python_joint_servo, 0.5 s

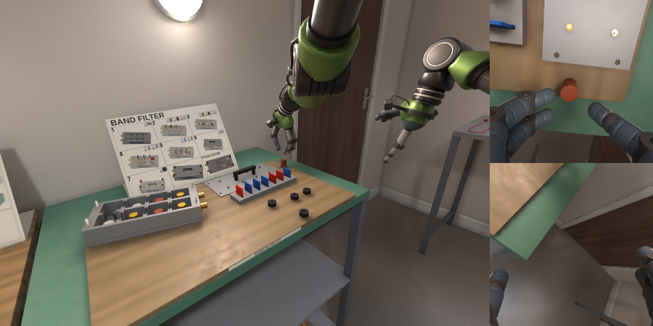R joints 5 -24 139 16 -108 25, 395 -222 185, 67 -7 -74, 62 -48 62, 126, tips 0 -75 146, 12 74 147, -12 74 147. L joints -28 42 43 -31 -56 -128, 691 -54 93, 0 0 -100, 97 23 0, 33, tips 0 26 145, 12 -25 147, -12 -25 147. Torso joints 783. Base. Camera -70 411 404, 86 -34 -38, -39 -92 -6
right.servo_j([0.091, -0.427, 2.420, 0.281, -1.886, 0.436])
right.gripper.move(0.126)
right.move_thumb(0.000, -0.075, 0.146)
right.move_index(0.012, 0.074, 0.147)
right.move_middle(-0.012, 0.074, 0.147)
left.servo_j([-0.492, 0.724, 0.745, -0.537, -0.980, -2.228])
left.gripper.move(0.033)
left.move_thumb(0.000, 0.026, 0.145)
left.move_index(0.012, -0.025, 0.147)
left.move_middle(-0.012, -0.025, 0.147)
torso.move(0.783)
base.move(0.000, 0.000, 0.000)

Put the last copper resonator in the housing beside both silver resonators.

left.servo_j([-0.495, 0.757, 0.593, -0.590, -0.874, -2.140])
left.move_index(0.012, -0.025, 0.146)
